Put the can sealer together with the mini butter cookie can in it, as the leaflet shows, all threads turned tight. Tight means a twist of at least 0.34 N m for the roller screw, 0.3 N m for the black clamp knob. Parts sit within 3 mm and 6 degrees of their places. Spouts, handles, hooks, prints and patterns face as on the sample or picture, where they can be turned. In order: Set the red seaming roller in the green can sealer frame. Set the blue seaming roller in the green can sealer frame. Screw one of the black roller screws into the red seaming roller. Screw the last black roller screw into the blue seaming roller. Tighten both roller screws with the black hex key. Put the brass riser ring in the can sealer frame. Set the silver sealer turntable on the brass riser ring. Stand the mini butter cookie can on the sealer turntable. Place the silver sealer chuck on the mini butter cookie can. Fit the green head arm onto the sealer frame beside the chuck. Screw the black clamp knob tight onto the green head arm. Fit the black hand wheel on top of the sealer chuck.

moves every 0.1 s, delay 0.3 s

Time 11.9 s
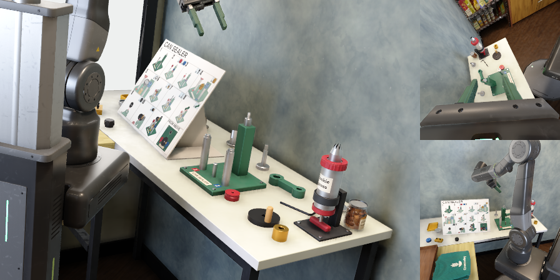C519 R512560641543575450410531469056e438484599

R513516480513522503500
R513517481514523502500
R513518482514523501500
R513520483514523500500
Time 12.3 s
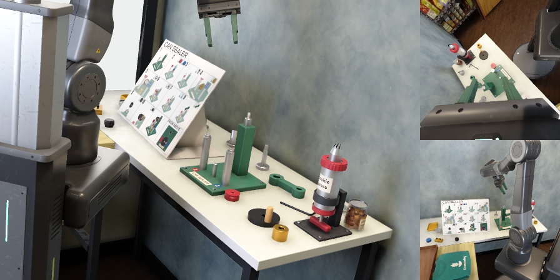C519 R519566631520587454403525506056e443484599

R512521485515524498500
R511522486515525496500
R511523487515526494500
R512525487514526493500
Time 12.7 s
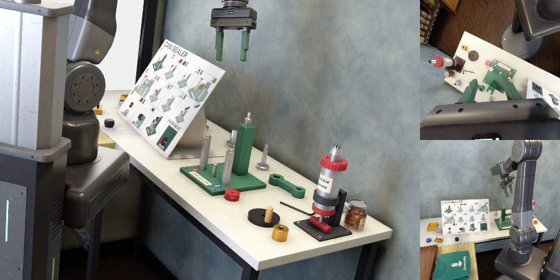C519 R525574624505595470412519544056e447485598

R510526486508528496500
R508527486502531501500
R507529487499531506500
R505530488497531510500
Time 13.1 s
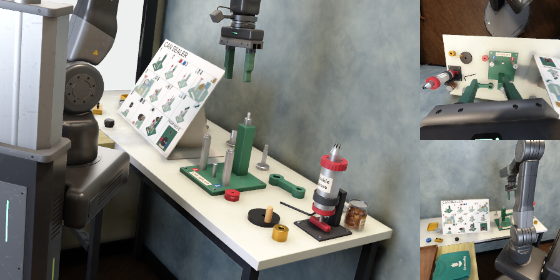C519 R531585618505599489438512578056e450485596

R503532489498530512500
R503533490499529512500
R502534491501529512500
R501535493502528511500
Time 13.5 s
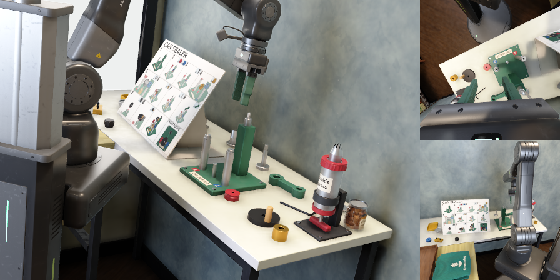C519 R534598612489599488480509598056e463488600

R502536494504527510500
R502536494505527510500
R503536495506526509500
R503536495507525507500
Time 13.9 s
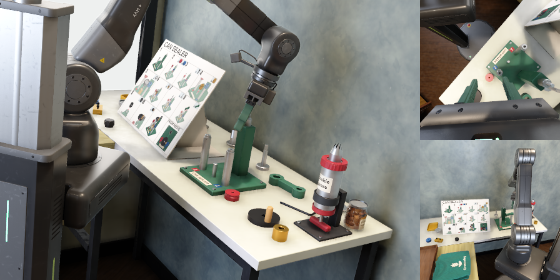C519 R535614609468595500522507597056e481496602

R504535495508525506500
R505534495508525506500
R506533495508524505500
R505530496507521503500
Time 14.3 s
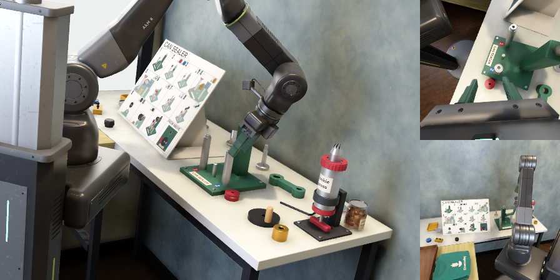C519 R537630606460589523557504582056e497506598

R504521497505515502500
R502513498504509501500
R500506499502504500500
hold
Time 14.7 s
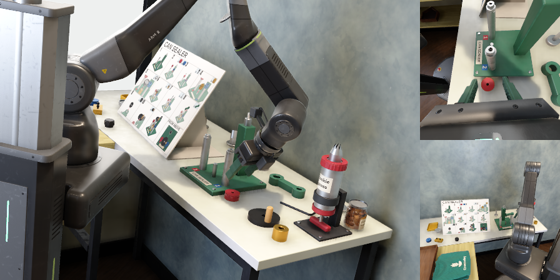C519 R539644604466582545581501559056e509516590

hold
hold
hold
R499499501
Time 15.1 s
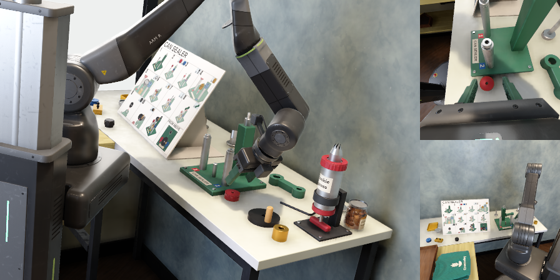C519 R540646604468581550584500554056e512518587

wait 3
R495501500
R491504500
R491511500
R494518500
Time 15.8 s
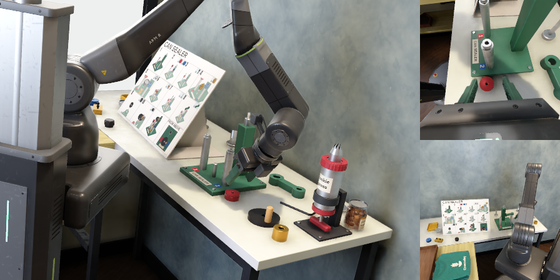C519 R540646604468581549584500554056e512518587

R497519500
R498515500
R499512500
R499509501
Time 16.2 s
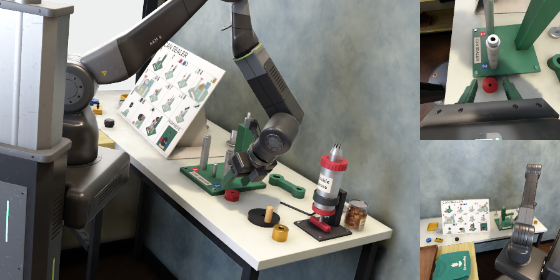C519 R537651604468581549584500554056e514520587

R499505501
hold
hold
hold
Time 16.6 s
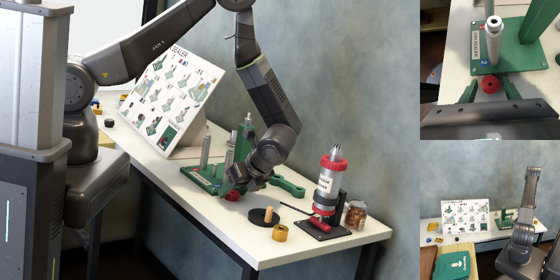C519 R537657604468581549584500554056e517524587

R499499500500500500460
R499499500500500500460
R499499500500500500460
hold
R500500500500500500460
R500500500500500500490
R499496500500500500490
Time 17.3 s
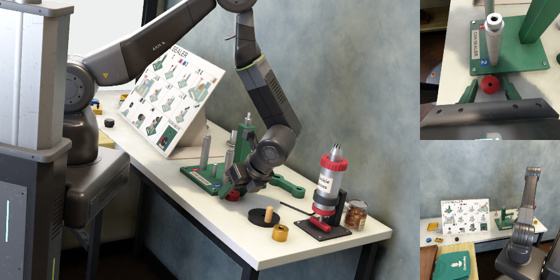C519 R536657604468581549584500554043e517525587

R499490500500500500490
R497477500500504500500
R494464498500509500500
R491453497500514500500
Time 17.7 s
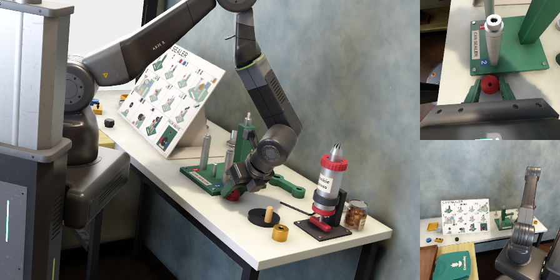C519 R537656604468581549584500554039e517524587

R489448497500518500500
R486450504500521500500
R481458517500523500500
R478471530500524500500
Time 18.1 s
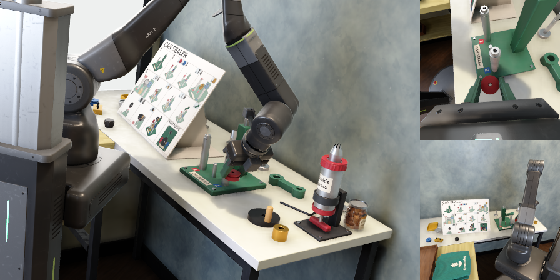C519 R534640603476581554592500540039e507512585

R476485541501523500500
R476495545501520500500
R477499544500518500500
R481499535500514500500
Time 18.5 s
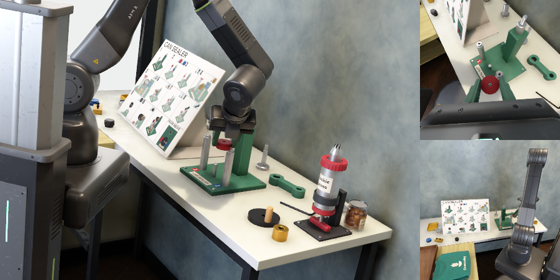C519 R526624612497581558600500506039e484496586

R487499523501509500500
R493499513501505500500
R498499505500502500500
hold
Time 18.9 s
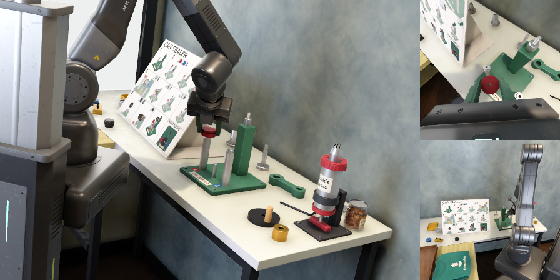C519 R517624629511581557598500481039e472491594

hold
hold
R500500506
R501501512
R502502518
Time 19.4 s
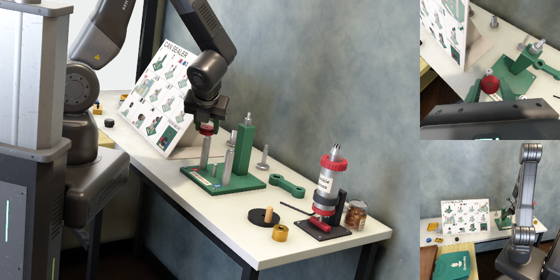C519 R516624631513581557598500478039e470490595

R503502521
R502503517
R501505510
R500507504
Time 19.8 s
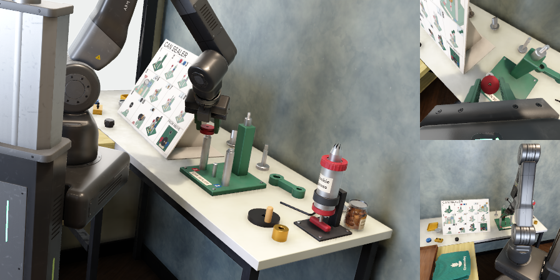C519 R517625636512581557598500478039e471491598

R499507501
R499507500
R499506500
hold
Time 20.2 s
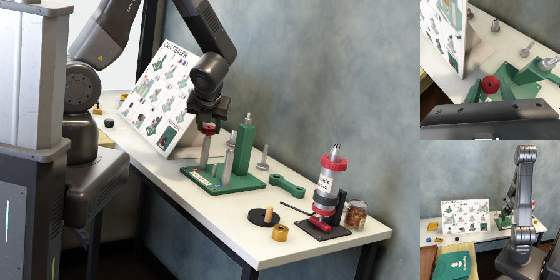C519 R518627641512581557598500479039e474493601

hold
R499502500500500500511
hold
hold
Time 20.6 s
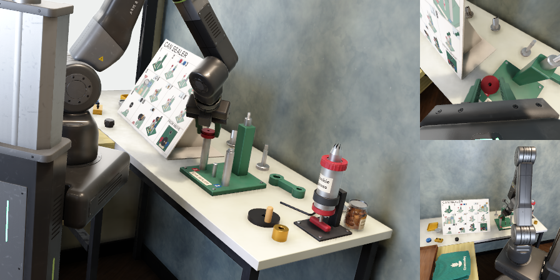C519 R518629641512581558598500479039e477494602

hold
hold
hold
R499492500
R498484500500500499506
